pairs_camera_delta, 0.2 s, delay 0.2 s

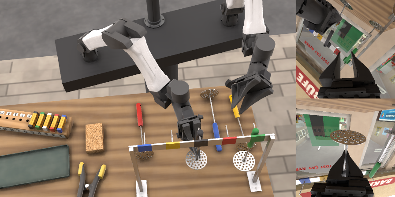R 155 177 1182, 24 77 -59, 96 -26 6, 4. L 277 30 1179, -34 83 -45, 77 52 37, 32. Camera 1228, -8 -55 -83

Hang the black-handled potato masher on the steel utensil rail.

R: position x=-2 y=+14 z=-7 rotation rx=-1.6 ry=+0.3 rz=+0.2 grip=+11 | L: rotation rx=-0.1 ry=+0.0 rz=-0.1 grip=-1
